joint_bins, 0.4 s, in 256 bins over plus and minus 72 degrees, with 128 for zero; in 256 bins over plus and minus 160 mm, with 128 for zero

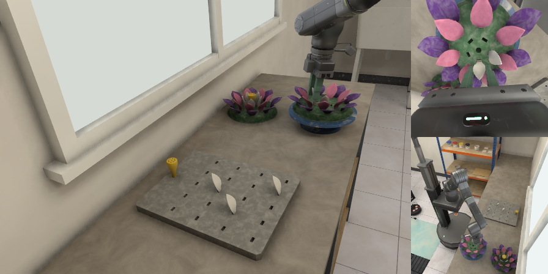R joints 41 53 62 7 64 -79, 500 -442 120, 8 6 -99, -58 82 0, 27. Torso joints 469. Base. Camera 302 566 547, 46 -73 -50, -87 -49 -8

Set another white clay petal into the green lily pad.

128 129 128 128 126 128 48 128 128 128 128
